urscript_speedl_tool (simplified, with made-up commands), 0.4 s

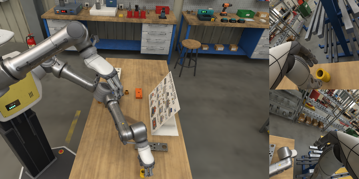R -92 458 568, 0 100 0, 85 0 -53, 104, tips 9 -10 133, 25 112 135, 7 113 135, -11 113 131. L 83 956 491, 0 100 0, -48 0 88, 43, tips 14 -21 134, 26 -80 136, 7 -80 135, -11 -44 71. Base. Camera 1031, 2 63 78, 100 -3 0

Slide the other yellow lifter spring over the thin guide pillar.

right: speedl(in_tool([0.000, 0.000, 0.000, 0.00, 0.00, 0.00]), a=5)
right: rq_move(0)
right: set_thumb([0.000, 0.000, 0.000])
right: set_index([0.000, 0.000, 0.000])
right: set_middle([0.000, 0.000, 0.000])
right: set_ring([0.000, 0.000, 0.000])
left: speedl(in_tool([0.001, 0.000, 0.058, 0.00, -0.02, 0.00]), a=5)
left: rq_move(149)
left: set_thumb([0.000, 0.000, 0.000])
left: set_index([0.000, 0.000, 0.000])
left: set_middle([0.000, 0.000, 0.000])
left: set_ring([0.000, 0.000, 0.000])
set_base([0.000, 0.000, 0.000])
